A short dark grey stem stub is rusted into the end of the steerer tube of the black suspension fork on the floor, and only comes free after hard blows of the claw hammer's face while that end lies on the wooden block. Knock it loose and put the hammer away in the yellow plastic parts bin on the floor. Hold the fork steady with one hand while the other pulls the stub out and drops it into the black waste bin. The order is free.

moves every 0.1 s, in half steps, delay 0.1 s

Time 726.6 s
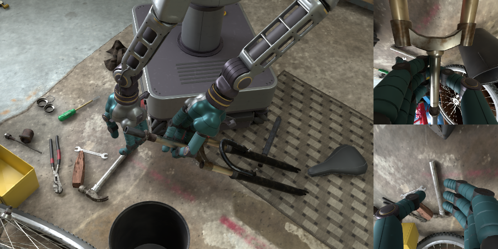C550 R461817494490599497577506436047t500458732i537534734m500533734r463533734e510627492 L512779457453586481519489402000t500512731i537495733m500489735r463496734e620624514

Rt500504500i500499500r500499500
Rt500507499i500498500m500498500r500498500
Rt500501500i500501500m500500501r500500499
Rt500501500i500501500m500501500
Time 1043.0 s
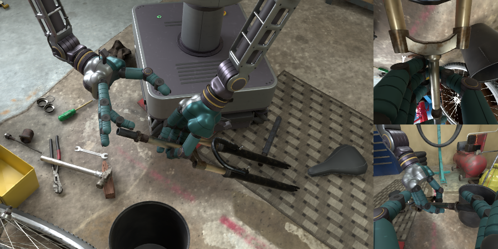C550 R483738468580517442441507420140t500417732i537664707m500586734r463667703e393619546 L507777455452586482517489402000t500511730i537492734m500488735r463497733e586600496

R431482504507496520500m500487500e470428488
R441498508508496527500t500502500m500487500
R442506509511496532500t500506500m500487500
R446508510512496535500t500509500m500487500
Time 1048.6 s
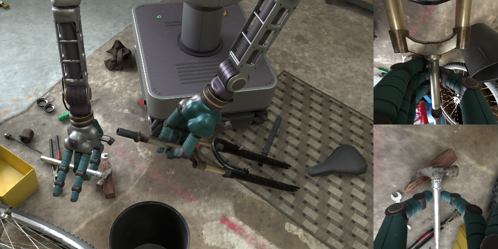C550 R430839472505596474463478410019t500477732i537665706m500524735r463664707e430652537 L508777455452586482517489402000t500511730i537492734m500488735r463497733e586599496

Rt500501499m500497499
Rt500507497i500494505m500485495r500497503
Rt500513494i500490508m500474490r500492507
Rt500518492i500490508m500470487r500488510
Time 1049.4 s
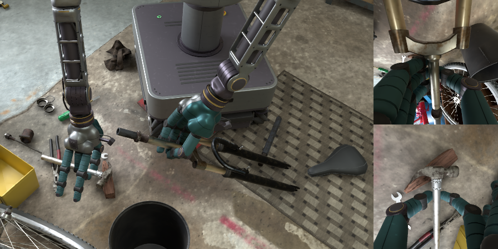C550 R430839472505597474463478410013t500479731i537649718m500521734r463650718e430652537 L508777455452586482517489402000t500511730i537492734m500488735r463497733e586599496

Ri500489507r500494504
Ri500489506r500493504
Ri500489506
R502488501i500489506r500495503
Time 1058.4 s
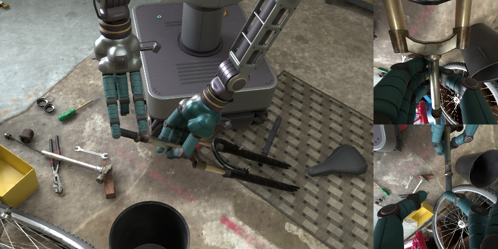C550 R469730463502599485525485404049t500460732i537664707m500537735r463664707e484533474 L508777455452586482518489402000t500511731i537492734m500488735r463497733e585599496

R571536464e551544491
R547546474e534556490
R521552485e519562490
R506548492
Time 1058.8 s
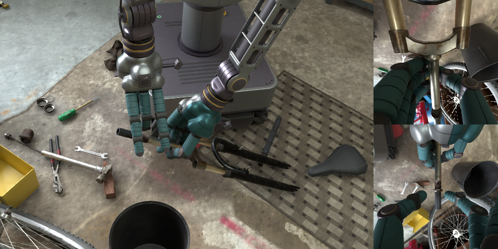C550 R484738455502599486525486404049t500460732i537664707m500537735r463664707e495541472 L508777455452586482517489402000t500511731i537492734m500488735r463497733e585599496

R500538494
R501522498
hold
hold
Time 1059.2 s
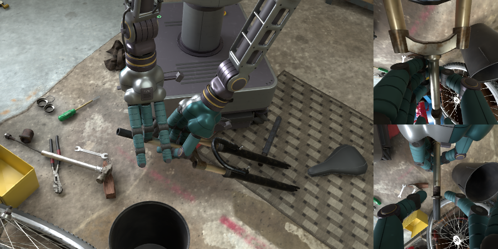C550 R485747453502599486526486404049t500460732i537664707m500537735r463664707e495550471 L508777455452586482518489402000t500511731i537492734m500488735r463497733e585599496

hold
hold
hold
R500510496t500503500m500498500
R499526493t500503499i500499501m500495499r500499501
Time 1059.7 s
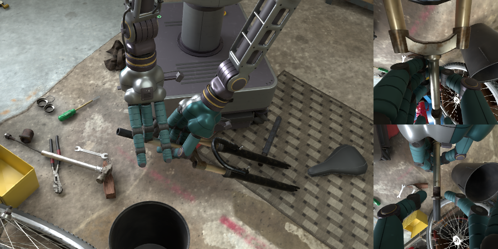C550 R485747453502599485526485405049t500460732i537664707m500537735r463664707e496550471 L508777455452586482517489402000t500511731i537492734m500488735r463497733e586599496

R499536493t500502500i500500499m500498500r500500499
R500532494t500501500i500500499
R502524494i500501499r500501499
R503518499
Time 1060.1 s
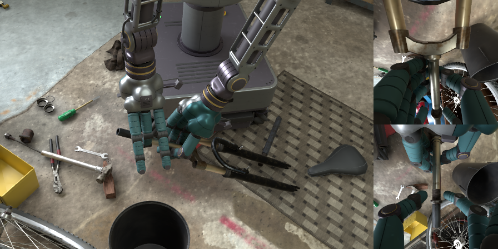C550 R484754452502599486526486404044t500462732i537663707m500535735r463663708e494557470 L508777455452586482517489402000t500511731i537492734m500488735r463497733e585599496

R501508498
hold
hold
Rt500503500m500497500
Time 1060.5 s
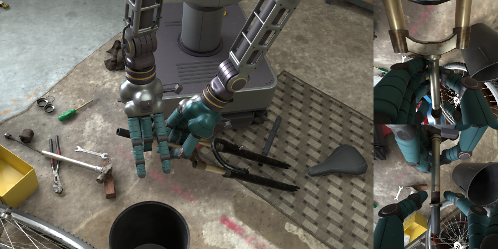C550 R484756451502599485526485405044t500462732i537665706m500535735r463664706e494560470 L508777455452586482517489402000t500511731i537492734m500488735r463497733e585599496

R501496503t500505500m500494500
hold
Rt500505500m500494500
Rt500505500m500494500
Rt500505500m500494500
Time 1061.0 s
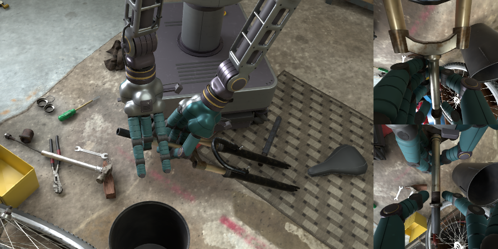C550 R484756451502599485526485405034t500467732i537664706m500529735r463664707e495560470 L508777455452586482517489402000t500511731i537492734m500488735r463497733e586599496

Rt500505500m500494500
Rt500505500m500494500
Rt500505500m500499499
Rt500501500m500500499
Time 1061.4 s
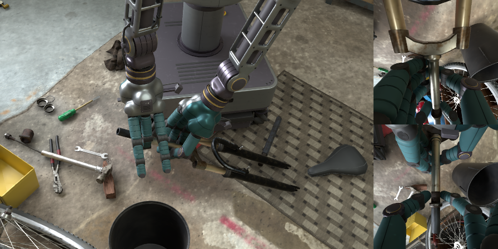C550 R484756451502599485526485405022t500473732i537664706m500523735r463664707e495560470 L508777455452586482517489402000t500511731i537492734m500488735r463497733e586599496

Rt500506498i500496503m500488496r500496503
Rt500512495i500490508m500476491r500490508
Rt500518493i500490508m500468487r500490508
Ri500490508m500471487r500490508
Ri500490507m500471487r500490507
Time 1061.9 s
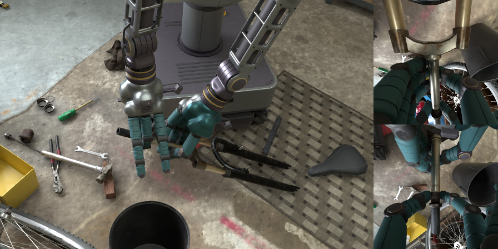C550 R484757451502599485526485405017t500475731i537655714m500521734r463655714e495560470 L508777455452586482517489402000t500511730i537492734m500488735r463497733e586599496

Rt500517493i500490507r500490507
Ri500489507r500489507
Ri500489507r500489507
Rt500509497i500497502m500485495r500497502
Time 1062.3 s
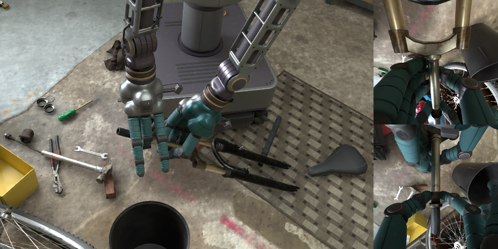C550 R484757451502599485526485404017t500475731i537643722m500521734r463643722e495560470 L508777455452586482517489402000t500511730i537492734m500488735r463497733e586599496

Rt500499500i500506496m500499500r500506496
Rm500501500
Rt500498500m500501500
Rt500498500m500501499
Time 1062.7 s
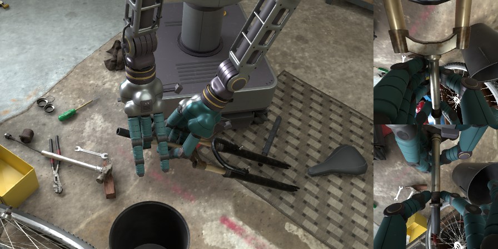C550 R484757451502599485526485405021t500474731i537646720m500523735r463646720e495560470 L508777455452586482517489402000t500511730i537492734m500488735r463497733e586599496

Rt500497500m500501499
Rt500495500i500507495m500505499r500507495
Rt500497500i500512492m500506499r500512491
Rt500498500i500512491m500505500r500513491
Ri500510492m500502500r500510492
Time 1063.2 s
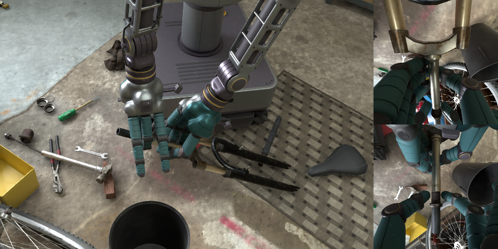C550 R484756451502599485526485405031t500469732i537656713m500528734r463655714e495560470 L508777455452586482517489402000t500511731i537492734m500488735r463497733e586599496

R499498502r500506495
R499500502t500499500i500504496m500499500
R497500501t500504500i500502498m500496500r500505495
hold
